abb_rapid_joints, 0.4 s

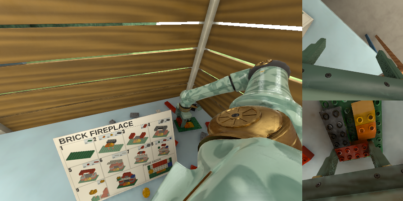R joints 57 99 -86 113 95 -59 -19, 294 -513 763, 0 1 -100, -79 61 0, 63. L joints 106 73 -78 137 147 -125 109, 351 291 1010, 0 0 -100, 0 100 0, 110. Torso joints 262. Base. Head -48 40. Camera 155 -63 1308, 51 -57 -64, -74 -67 0
T_ROB_R: MoveAbsJ [56.9,99.0,-86.2,112.7,95.3,-59.2,-18.9], vmax, fine, tool0;
T_ROB_R: g_MoveTo 62.6;
T_ROB_L: MoveAbsJ [106.4,73.4,-78.2,136.6,147.3,-125.2,108.9], vmax, fine, tool0;
T_ROB_L: g_MoveTo 110.0;
Set_torso [261.8];
Set_base [0.0,0.0,0.0];
Set_head [-48.1,40.1];

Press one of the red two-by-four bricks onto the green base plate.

T_ROB_R: MoveAbsJ [56.8,98.8,-86.2,112.6,95.2,-59.1,-18.8], vmax, fine, tool0;
T_ROB_R: g_MoveTo 77.6;
T_ROB_L: MoveAbsJ [106.3,73.4,-78.2,136.6,147.2,-125.2,108.8], vmax, fine, tool0;
Set_base [-0.1,0.0,0.0];
